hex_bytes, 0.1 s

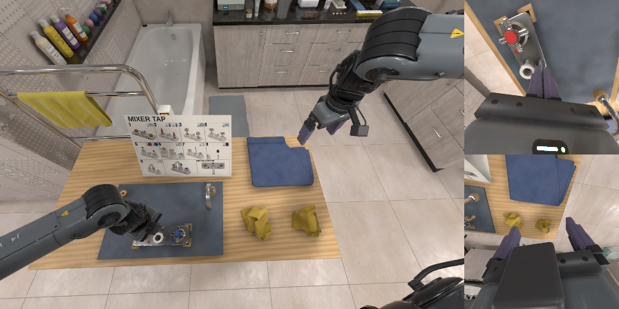R 256 432 310, 0 100 0, 94 0 35, 94. L -277 687 80, 0 100 0, 47 0 88, 7. Base. Camera 1636, 0 87 49, 100 0 0

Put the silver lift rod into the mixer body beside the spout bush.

8008008008008008000008007FE813800800800FFF800800800
